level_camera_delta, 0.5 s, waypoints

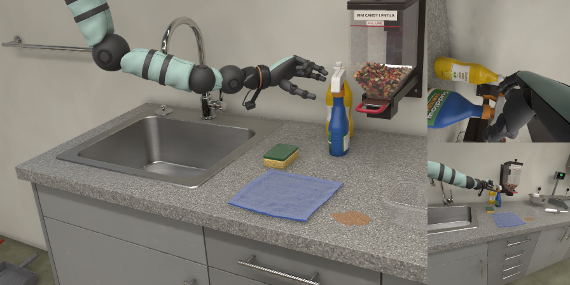R 234 450 1450, 88 33 -35, 45 -30 84, 81, tips 15 -1 124, 25 94 125, 5 95 125, -11 40 66, -27 38 59. Base. Camera 1551, -4 38 93, 100 10 0

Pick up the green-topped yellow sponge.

R470478487527523523504t500498500i500503500m500502500r500500500l500500500
